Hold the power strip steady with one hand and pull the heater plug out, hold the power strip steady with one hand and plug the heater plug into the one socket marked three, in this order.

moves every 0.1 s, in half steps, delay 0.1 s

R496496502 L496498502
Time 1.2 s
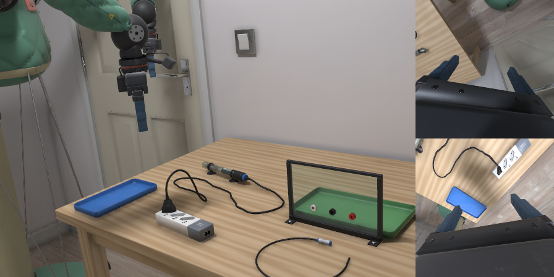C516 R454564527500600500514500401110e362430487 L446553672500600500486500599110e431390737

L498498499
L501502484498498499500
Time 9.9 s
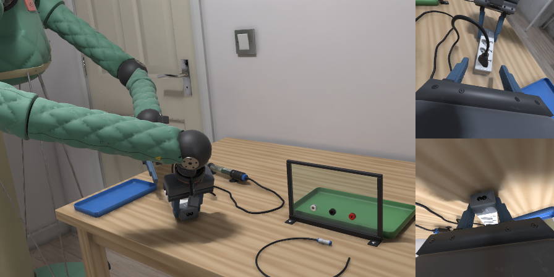C516 R474620520484587547406500467045e364527498 L464608549527555421405500468070e420554715

R498494503
hold
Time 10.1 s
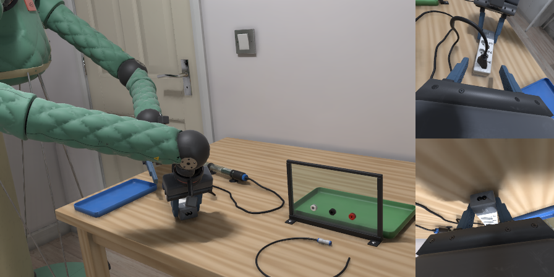C516 R474620520484587547405500468045e363527497 L464608549527555421405500468070e420554715

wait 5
R499496502500500500513 L497496501500500500491
hold
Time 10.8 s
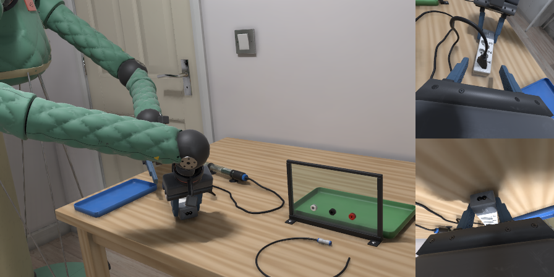C516 R474620520484587547405500468045e363527497 L464608549527555421405500468070e420554715

hold
hold
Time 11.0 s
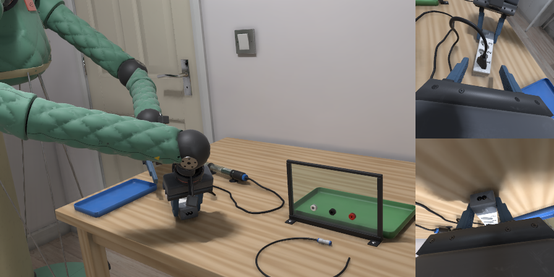C516 R474620520484587547405500468057e363527497 L464608549527555421405500468070e420554714

R497486501 L496500502
R497466501 L497506501
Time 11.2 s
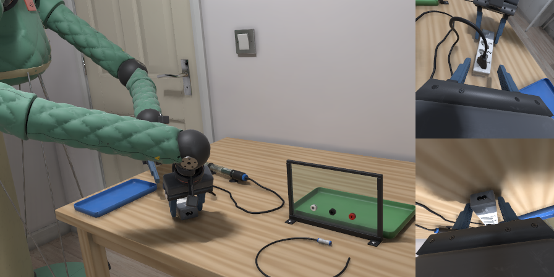C516 R474620520484587547405500468058e363527497 L464608549527555421405500468061e420554714

R496450502500498500500 L499512497
R493444510500488500500 L501516496
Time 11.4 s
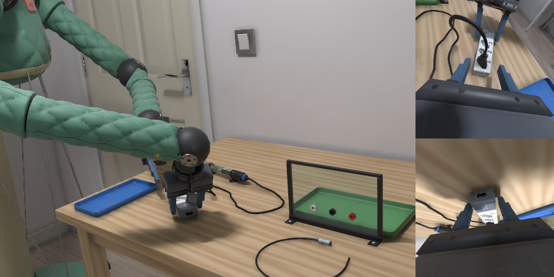C516 R474617520484587547405500468058e363525496 L464609549527555421405500468061e420554714

R494452517500478500500 L499522497
R494468524499470502500 L501528496497502501500
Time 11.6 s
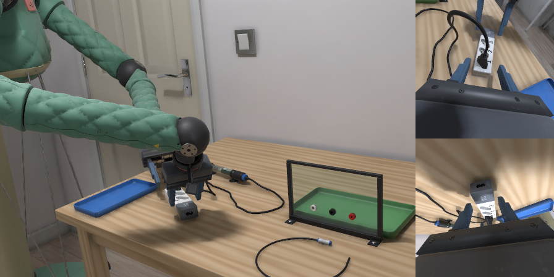C516 R474612521483587547407500464058e363522495 L465611548527555421405500468061e419555713

R493482529499466502500 L500528493
R493488529502466501500 L499522494500500500500
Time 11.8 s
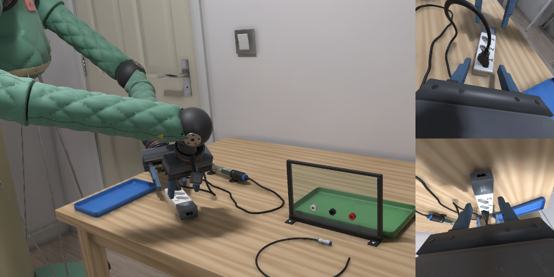C516 R474608524477587544411500454058e365521495 L465615548527554420405500468061e419555711

R492488531502464501500 L496516495e504486469
R490488530500464500500 L498508496e506484473
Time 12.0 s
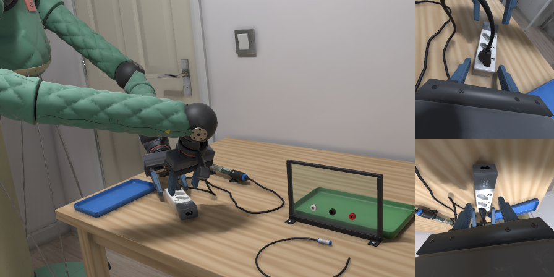C516 R473608526471587541418500443058e367522496 L465618547526554420405500468061e418556710

R491488528500462500500 L500504500
R493488529500462500500
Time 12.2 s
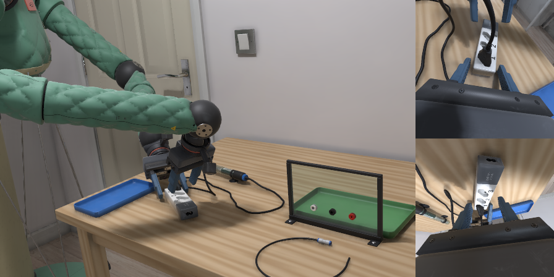C516 R473607530466587537426500433058e369523497 L466619546527554420405500468061e418555708

R494488527500466500500
R494490524500470500500
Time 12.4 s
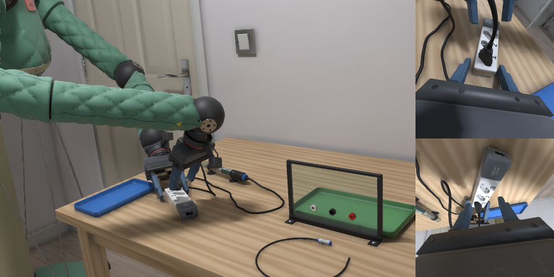C516 R472606533461586532437500423058e372524498 L466620546527554420405500468061e418555708

R494492520500474500500
R496494514500482500500
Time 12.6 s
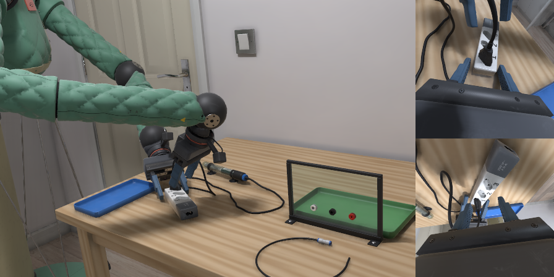C516 R472605535457586527446500416058e374524499 L466620546527554420405500468061e418555708

R495494511500488500500
R496496507500494500500
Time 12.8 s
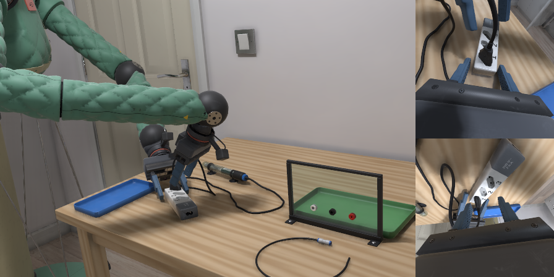C516 R472605537456586524452500412058e375525499 L466620546527554420405500468061e418555708

hold
hold
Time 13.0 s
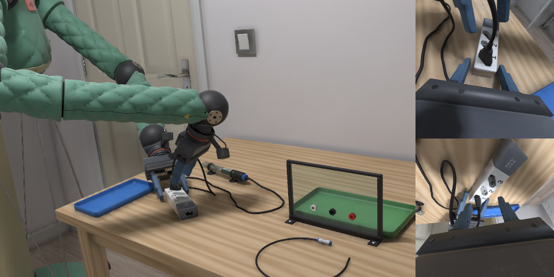C516 R471605537455586523455500411058e375525500 L466620546527554420405500468061e418555708

R493498510498500499471 L494498501500500500460
R488500523 L494498501500500500460
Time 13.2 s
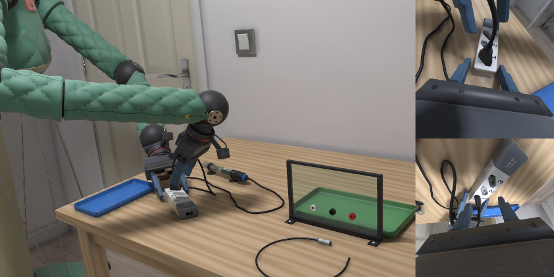C516 R471605537455586523455500411058e375525500 L466620546527554420405500468061e418555708

R481506533 L496496502500500500460
R477512540 L497494501500500500460
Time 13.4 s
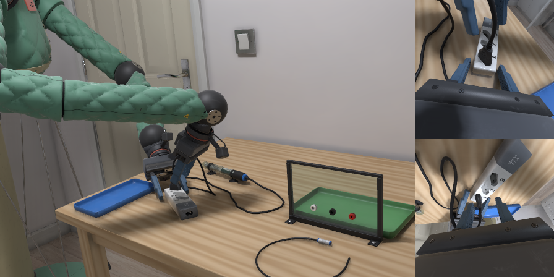C516 R470605539455587522455499411037e375525500 L465620546527554420405500468060e418555708

R479520532 L497496501500500500490
R484524518 L496496502500500500490
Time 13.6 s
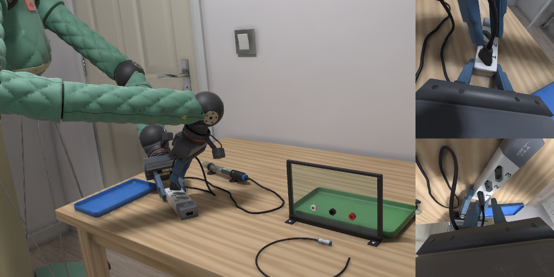C516 R468607544455587522455499411029e374526500 L465620546527554420405500468045e418555708

R489520510 L496496502500500500490
R492512505
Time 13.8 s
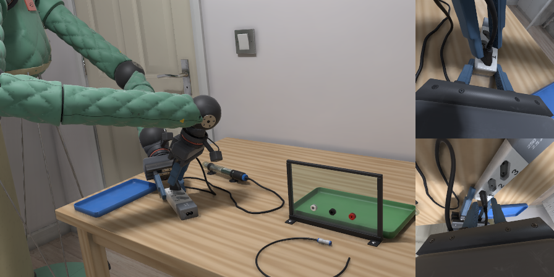C516 R466610546455587522455499411029e373528500 L465620546527554420405500468045e418555708

R495506504
R496500502
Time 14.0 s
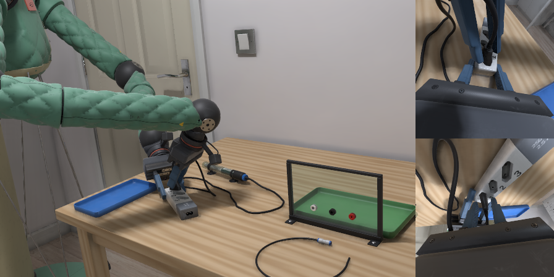C516 R466612546455587522455499411029e373528501 L465620546527554420405500468045e418555708

hold
hold
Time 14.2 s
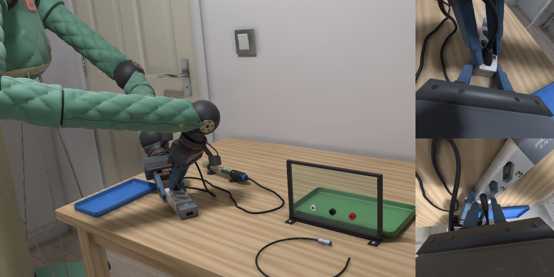C516 R466612546455587522455499411029e373529501 L465620546527554420405500468045e418555708

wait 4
R497498501
hold
hold
hold
R498496503501500498471
